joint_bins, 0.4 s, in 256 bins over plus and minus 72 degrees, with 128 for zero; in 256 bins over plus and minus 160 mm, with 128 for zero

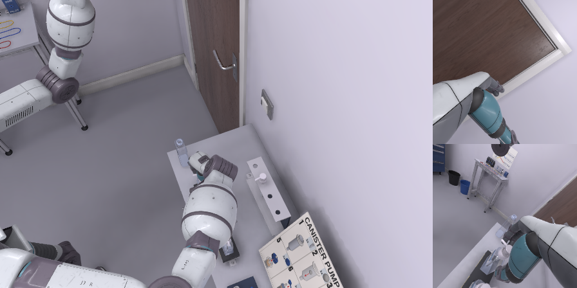R joints 103 59 -110 97 120 -47 -55, 650 -255 155, 1 -1 -100, 22 97 -1, 58, tips 22 19 153, 34 97 154, 9 97 154. L joints 76 13 -11 95 46 -66 86, 821 49 769, 30 -96 -1, -95 -30 -2, 119, tips 21 14 152, 30 -130 154, 6 -130 154. Torso joints 556. Camera 312 -803 1458, 31 41 -86, 75 -66 -5

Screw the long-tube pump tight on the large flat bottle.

122 111 135 105 142 81 60 123 128 128 128 128 128 128 128 128 128 128 128 128 128 128 128 128 255 128 128 128 128 128 128 128 128 128 128
